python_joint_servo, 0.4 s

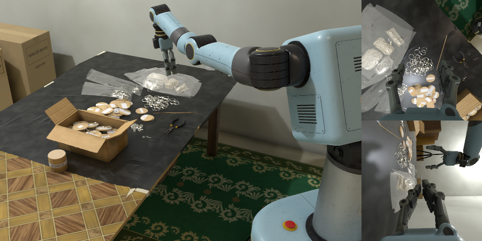R joints 72 -10 44 80 -69 1, 760 89 546, 23 97 -5, 3 5 100, 3. L joints 102 8 28 9 -109 76, 762 299 566, -10 -13 -99, -98 16 8, 77. Torso joints 15. Camera -774 849 1269, 81 -32 -50, -36 -93 1
right.servo_j([1.249, -0.182, 0.773, 1.390, -1.206, 0.024])
right.gripper.move(0.003)
left.servo_j([1.781, 0.136, 0.480, 0.155, -1.906, 1.322])
left.gripper.move(0.077)
torso.move(0.015)

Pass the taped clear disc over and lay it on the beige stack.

right.gripper.move(0.000)
left.servo_j([1.789, 0.302, 0.437, 0.211, -1.912, 1.298])
